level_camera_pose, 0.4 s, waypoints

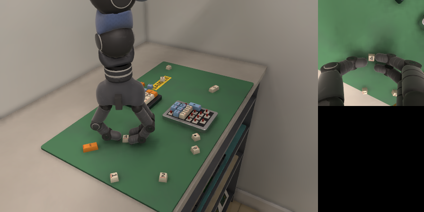R -91 441 516, 0 100 -1, 100 0 2, 17, tips 0 -20 158, 15 19 160, -15 19 160. Base. Camera 458, -1 55 83, 100 1 0
R477610379500600499600500502017t500500500i500500500m500500500 B500500500

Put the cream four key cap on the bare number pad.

R477610379500600499600500502012t500503500i500496500m500496500
